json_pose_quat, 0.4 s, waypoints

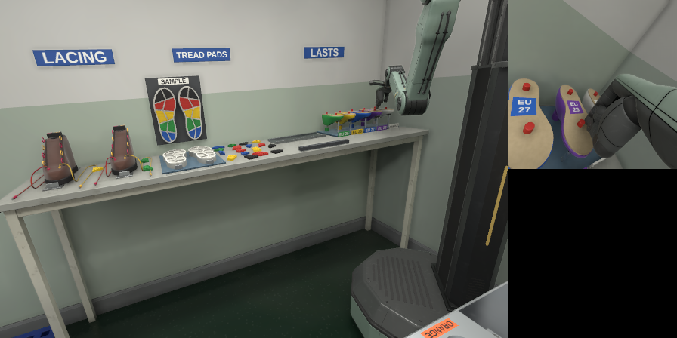R 207 -642 951, 12 -25 -96, 7 -96 26, 0, tips 28 53 97, 23 57 149, 8 52 90, -13 48 80. Base. Camera 292 1085 1111, 38 -87 -31, -92 -38 -7
{"arm": {"position": [0.207, -0.642, 0.951], "rotation": [0.131, 0.989, 0.041, 0.056], "gripper": 0.000, "thumb": [0.028, 0.053, 0.097], "index": [0.023, 0.057, 0.149], "middle": [0.008, 0.052, 0.090], "ring": [-0.013, 0.048, 0.080]}, "base": [0.000, 0.000, 0.000]}

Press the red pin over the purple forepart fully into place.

{"arm": {"position": [0.205, -0.644, 0.972], "rotation": [0.131, 0.989, 0.043, 0.057], "index": [0.023, 0.058, 0.149]}, "base": [0.000, 0.000, 0.001]}
